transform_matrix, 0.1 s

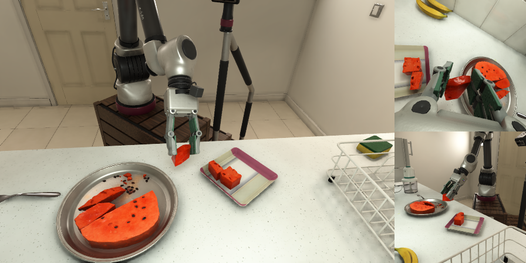R 512 416 1041, 50 50 -71, 79 -60 13, 43. Camera 843 691 1412, -66 -46 -60, -61 79 5
matrix: 0.363 0.788 0.497 0.512 0.626 -0.602 0.496 0.416 0.690 0.131 -0.712 1.041; gripper: 0.043

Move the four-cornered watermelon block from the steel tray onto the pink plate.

matrix: 0.344 0.808 0.479 0.464 0.642 -0.574 0.508 0.437 0.685 0.133 -0.716 1.041; gripper: 0.037
